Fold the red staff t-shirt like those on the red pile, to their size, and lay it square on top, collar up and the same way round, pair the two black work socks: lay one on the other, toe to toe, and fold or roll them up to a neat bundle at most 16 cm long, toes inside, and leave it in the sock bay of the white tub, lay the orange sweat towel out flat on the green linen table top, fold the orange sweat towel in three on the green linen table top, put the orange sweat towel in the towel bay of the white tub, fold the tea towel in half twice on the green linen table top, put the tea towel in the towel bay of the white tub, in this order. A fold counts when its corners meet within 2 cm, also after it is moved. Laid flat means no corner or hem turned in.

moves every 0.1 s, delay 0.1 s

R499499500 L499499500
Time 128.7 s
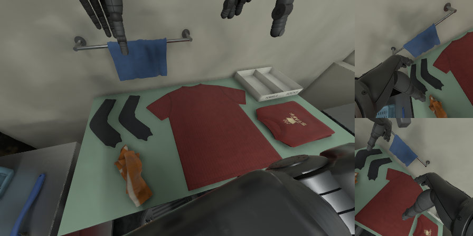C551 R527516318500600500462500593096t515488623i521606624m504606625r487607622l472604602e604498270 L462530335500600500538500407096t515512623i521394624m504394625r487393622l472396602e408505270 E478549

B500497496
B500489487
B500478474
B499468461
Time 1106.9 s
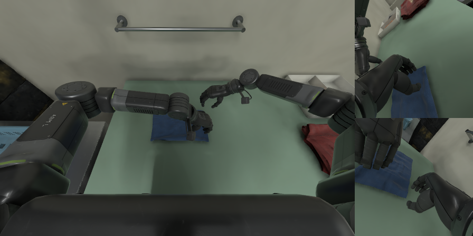C557 R538628355485599503403484517038t515520624i521574625m504574625r488574622l472576609e611565292 L523629315498600499402498480039t515480624i521426625m504426625r488425622l473424609e423574314 E500554

R497504501501494501500 L516503498500505499500
L507501498
R498499499500499500500 L502500498500501499500
Le500497501
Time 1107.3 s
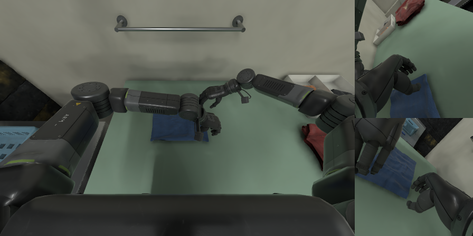C557 R537631356482598502402482505038t515520624i521574625m504574625r488574622l472576609e608568294 L532631314500600500400499490039t515480624i521426625m504426625r488425622l473424609e430575315 E500554

hold
hold
hold
hold
hold
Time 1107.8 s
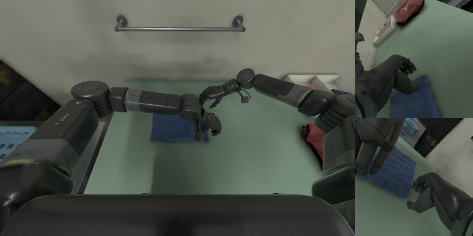C557 R537631356482598501402482504038t515520624i521574625m504574625r488574622l472576609e608568294 L533631314500600500400500491039t515480624i521426625m504426625r488425622l473424609e430574315 E500554

R499498500 L498498499
hold
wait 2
R496499499 L496499500
R491500499500500499500 L492500500r500501500
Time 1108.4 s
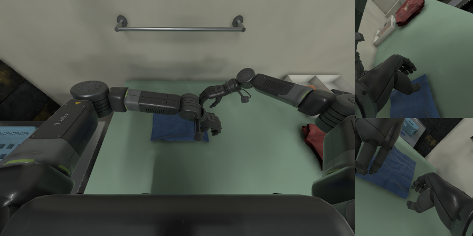C557 R537631356482598501402482504038t515520624i521574625m504574625r488574622l472576609e608568294 L532631314500600500400500491039t515480624i521426625m504426625r488425622l473424609e430574315 E500554

R483501498500500498500 L485502500
R475502499500500497500t500501500i500499500r500499500 L479503499500501499500t500499500i500501500m500501500l500501500
R470503499500500496500t501500500m500499500e485496514 L474504500
R467503498500500496500t500501500m500499500l500499500e483496515 L472503499500501499500r500501500
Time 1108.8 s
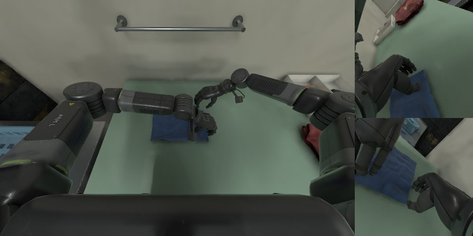C557 R530632356484599501401484504038t515521624i521573625m504574625r488574622l472576609e605568297 L526632314501600500400501491038t515480624i521427625m504427625r488426622l473424609e425574314 E500554

R467503498500500496500e481495516 L472504499500501499500
R466503498500500497500t500499500r500499500e480498515 L472504500l500501500
R466504499500500497500t500504500i500497500m500499500e478497516 L471504500500501499500t501496500i500503500m500502500
R466504499501500497500t500501500i500499500l500499500e477496516 L471504500t500499500i500501500m500501500r500501500
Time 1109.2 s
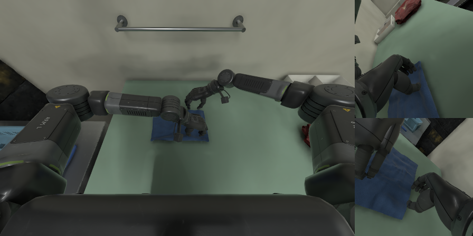C557 R518634356489599501401489504037t515521624i521573625m504573625r488573622l472575609e599566303 L516634314502600500400502492037t515479624i521427625m504427625r488427622l473425609e415575312 E500554

R467504499501500496500t500504500i500498500m500499500 L471504500500501499500t500497500i500502500m500502500
R467504498500500496500t500499500i500499500r500499500 L472504500t500501500m500501500l500501500
R469503498500500497500t500499500i499500500 L473504500500501499500t500501500i501500500
R472503498500500497500i500501500 L476503499t500501500i500499500
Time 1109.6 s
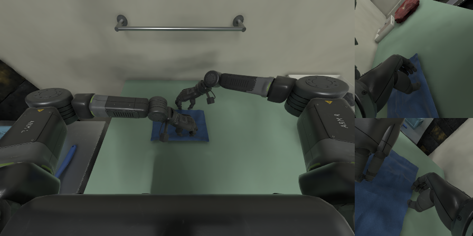C557 R505635355494600501400494504033t515523624i521570625m504572625r488572622l472574609e589565309 L505636314503600500400503493033t515477624i521430625m504429625r488428622l473426609e405574307 E500554

R479502499 L482502499
R486502499 L488502500
R494506499500500499500 L494507499
R498511499 L499512499e501503499
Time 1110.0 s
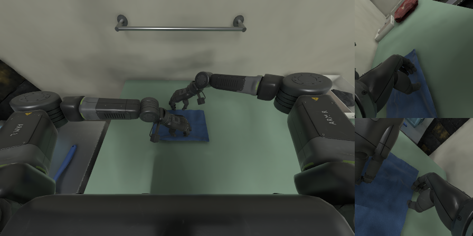C557 R498637355496600501400496504034t515522624i521571625m504572625r488572622l472574609e583565312 L499637315504600500400504494034t515478624i521429625m504429625r488428622l473426609e398574304 E500554

R500513499 L500514499
R501512499 L501511500
R500509499 L500509499
R500506499 L501506499
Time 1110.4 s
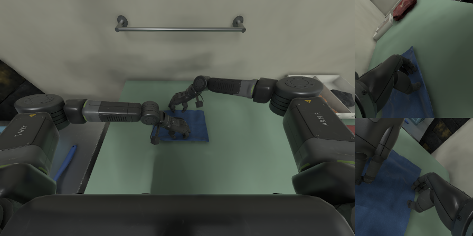C557 R498642355497600501400497504034t515522624i521571625m504572625r488572622l472574609e581568312 L499642315504600500400504494034t515478624i521429625m504429625r488428622l473426609e398576303 E500554

hold
L500502499t500499500
Rt500501500
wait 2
R500500499500500501500i500499500r500496500l500495500 Li500501500r500504500l500504500
Rt501511498i500494499m500497499r500494500l500494500 L500502499500500499500t501490498i500505499m500503499r500507500l500506500
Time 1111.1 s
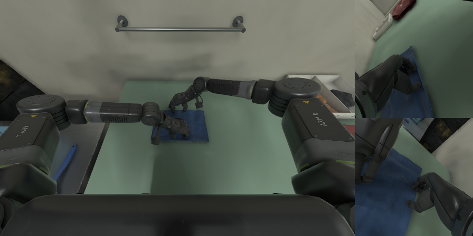C557 R498643356497600501400497504035t515522624i521571625m504572625r488572622l472574609e580569312 L499643315503600500400503494034t515478624i521429625m504429625r488428622l473426609e399576303 E500554

Rt502521494i499488497m500494498 Lt502479495i500511497m500506498
Rt503529491i499485496m500492498l501497500 Lt503470491i500515496m500508498l500503500
Ri500488497m500493499r500497500l501497500 L500500499500500499500i500512497m500507498r500502500l500503500
Rt501512496i500492498m500494499r500496500l500496500 L500499499501500499500t501487495i500508498m500507499r500504500l500504500
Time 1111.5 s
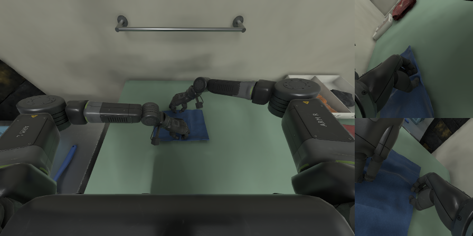C557 R498644355497600501400497504006t517542619i520560623m504566623r488566622l472568609e580569312 L499644315504600500400504494007t517460620i521439623m504435624r488435622l473432609e399577303 E500554

R501498499501500501500t500507498i500493498m500495499r500495500l500495500 L500499499501500498500t501491497i499508498m500506499r500505500l500505500
Rt498483507i500506503m500502502r500498500l500498500 L500499499t501491497i499509498r500505500l500505500
R500499499500500501500t498484507m500505503r500498500l500498500 Lt501490496i499511497m500504499r500504500l500504500
Rt499494503i500501501m500502502r500497500l500497500 L500499499500500499500t501489495i500512496m500504499r500504500l500504500
